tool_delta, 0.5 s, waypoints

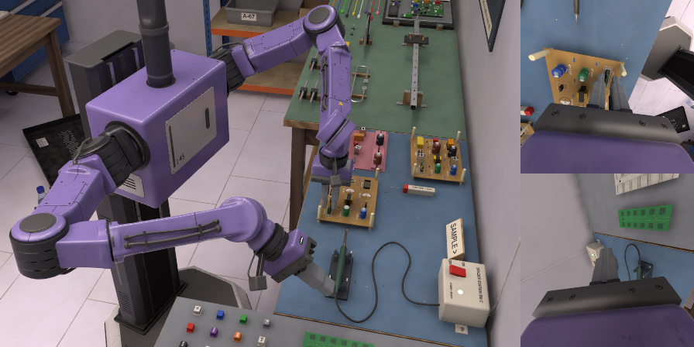R 116 795 706, 74 64 -18, -63 77 15, 0. L 165 899 1074, 0 100 0, -97 0 23, 13. Base. Camera 1748, -1 60 80, 100 1 0

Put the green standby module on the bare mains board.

R500500500500500500500 L500504487500500500500 B500500500
